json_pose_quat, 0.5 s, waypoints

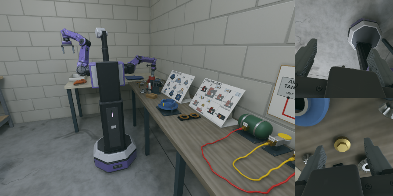R 495 -660 136, 1 8 -100, -98 20 1, 71. L 416 395 484, 0 0 -100, 0 -100 0, 94. Base. Camera -1551 57 556, 90 -28 -34, -30 -95 -1
{"right": {"position": [0.495, -0.660, 0.136], "rotation": [0.029, -0.630, 0.775, 0.027], "gripper": 0.071}, "left": {"position": [0.416, 0.395, 0.484], "rotation": [0.000, 1.000, 0.000, 0.000], "gripper": 0.094}, "base": [0.000, 0.000, 0.000]}

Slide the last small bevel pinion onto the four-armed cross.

{"right": {"position": [0.567, -0.615, 0.137], "rotation": [0.189, -0.379, 0.902, 0.082], "gripper": 0.077}}
